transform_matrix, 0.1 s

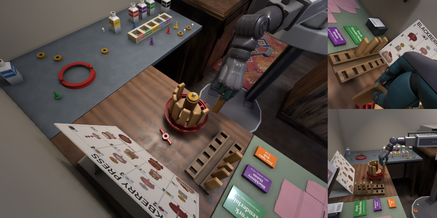R 602 -299 193, 2 1 -100, 100 5 2, 7, tips 15 35 122, 23 58 122, 5 57 124, -8 30 73, -16 29 64. Base. Camera 1023 -443 641, -53 -9 -85, -33 94 10
matrix: -0.045 0.999 0.019 0.602 0.999 0.045 0.007 -0.299 0.006 0.019 -1.000 0.193; gripper: 0.007; thumb: 0.015 0.035 0.122; index: 0.023 0.058 0.122; middle: 0.005 0.057 0.124; ring: -0.008 0.030 0.073; little: -0.016 0.029 0.064
base: 0.000 0.000 0.000

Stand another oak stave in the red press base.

matrix: -0.193 0.981 0.013 0.587 0.981 0.193 0.007 -0.349 0.005 0.014 -1.000 0.203; gripper: 0.000; thumb: 0.017 0.058 0.112; index: 0.022 0.048 0.119; middle: 0.005 0.044 0.117; ring: -0.008 0.030 0.071
